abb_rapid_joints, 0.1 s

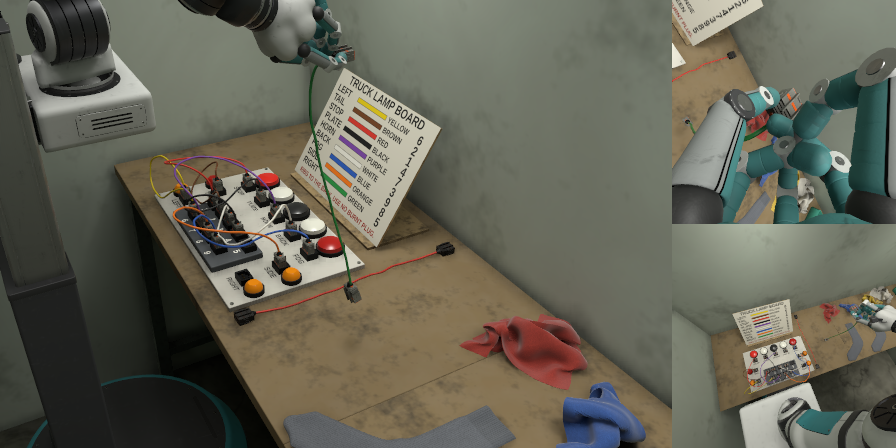R joints 77 10 112 62 72 -32, 372 -407 549, 82 17 -55, 26 -96 8, 15, tips 0 -20 151, 25 -10 108, -5 -6 133, -6 18 145, 20 6 93. Torso joints 876. Base. Camera -132 -1307 894, 42 73 -54, 87 -49 1
MoveAbsJ [76.8,9.6,112.1,61.5,72.3,-32.3], vmax, fine, tool0;
g_MoveTo 14.9;
Set_thumb [0.0,-20.2,151.0];
Set_index [24.7,-9.6,107.5];
Set_middle [-4.5,-5.6,132.8];
Set_ring [-6.5,17.8,144.5];
Set_little [19.9,6.3,92.9];
Set_torso [876.4];
Set_base [0.0,0.0,0.0];

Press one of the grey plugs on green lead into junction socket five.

g_MoveTo 0.5;
Set_thumb [0.0,-0.1,140.8];
Set_index [25.1,-9.6,108.1];
Set_middle [-4.6,-5.5,133.6];
Set_ring [-0.4,-4.1,131.7];
Set_little [19.3,6.6,93.8];
Set_base [0.0,0.1,0.0];
